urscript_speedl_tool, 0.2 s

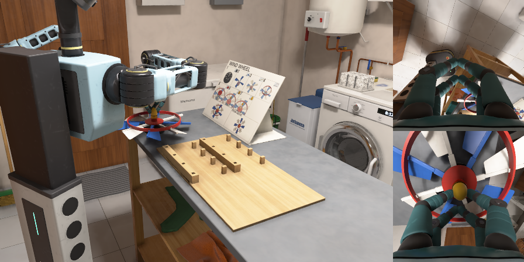R -190 456 1388, -2 100 0, -90 -2 -44, 18, tips 18 -14 130, 19 20 131, -19 3 131, -19 -6 130. L -551 337 1482, -1 100 0, 66 0 76, 0, tips 19 5 130, 19 -8 131, -19 -6 130, -19 7 130. Base. Camera 553, 0 37 93, 100 0 0

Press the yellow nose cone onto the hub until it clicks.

speedl(in_tool([0.000, -0.002, 0.002, 0.00, 0.00, 0.00]), a=5) # right
rq_move(247) # right
set_thumb([0.000, 0.000, 0.000]) # right
set_index([0.000, 0.000, 0.000]) # right
set_middle([0.000, 0.000, 0.000]) # right
set_ring([0.000, 0.000, 0.000]) # right
speedl(in_tool([0.000, 0.000, 0.000, 0.00, 0.00, 0.00]), a=5) # left
rq_move(255) # left
set_thumb([0.000, 0.000, 0.000]) # left
set_index([0.000, 0.000, 0.000]) # left
set_middle([0.000, 0.000, 0.000]) # left
set_ring([0.000, 0.000, 0.000]) # left
set_base([0.000, 0.000, 0.00])
